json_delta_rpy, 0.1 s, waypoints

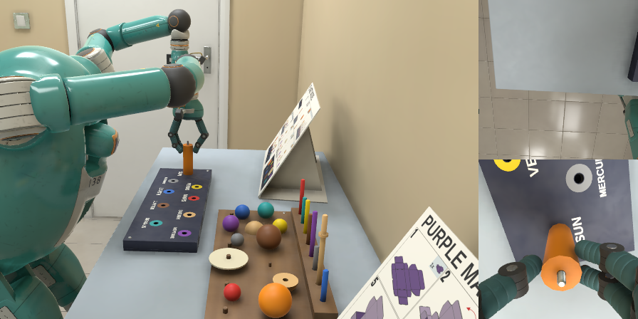R 332 255 102, 0 0 -100, -98 18 0, 26, tips 0 -22 146, 12 21 146, -12 21 146. L 283 460 216, 0 0 -100, 0 -100 0, 126, tips 0 75 145, 12 -74 147, -12 -74 147. Base. Camera 482 -1042 508, 0 95 -32, 100 1 3

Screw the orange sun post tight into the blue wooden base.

{"right": {"position": {"x": 0.3, "y": 0.2, "z": 0.1}, "rotation": {"roll": 0.0, "pitch": 0.0, "yaw": 28.0}, "grip": 0.20, "thumb": {"thumb_x": 0.0, "thumb_y": 0.6, "thumb_z": -0.2}, "index": {"index_x": 0.0, "index_y": -1.7, "index_z": -0.3}, "middle": {"middle_x": 0.0, "middle_y": -0.3, "middle_z": 0.0}}, "left": {"position": {"x": 0.5, "y": 0.2, "z": 0.1}}, "base": {"forward": 0.4, "left": 0.5, "turn_left": 0.0}}
